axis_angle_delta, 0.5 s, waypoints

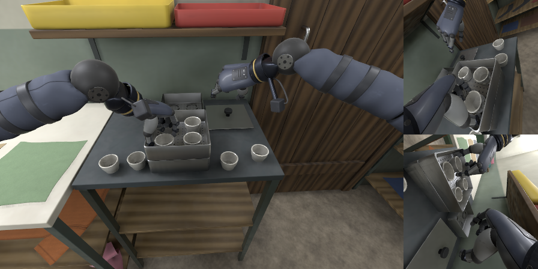R 649 -78 145, 64 4 -77, 1 100 5, 41, tips 15 8 124, 15 85 126, 6 44 74, -10 40 66, -21 39 60. L 503 103 93, 0 -1 -100, -75 66 0, 38, tips 15 -10 124, 15 -83 126, 6 -44 73, -10 -40 65, -21 -39 58. Base. Head 0 40. Camera 135 0 417, 77 0 -64, 0 -100 0

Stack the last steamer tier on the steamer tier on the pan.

right gripper: 4.1; thumb: 0.0 0.0 0.0; index: 0.1 0.0 0.0; middle: 0.0 0.0 0.0; ring: 0.0 0.0 0.0; little: 0.0 0.0 0.0
left position: 0.0 0.0 1.3; gripper: 3.8; index: 0.0 0.0 0.0; middle: 0.0 0.0 0.0; ring: 0.0 0.0 0.0; little: 0.0 0.0 0.1
base: 0.0 0.0 0.0
head: 0.1 0.0
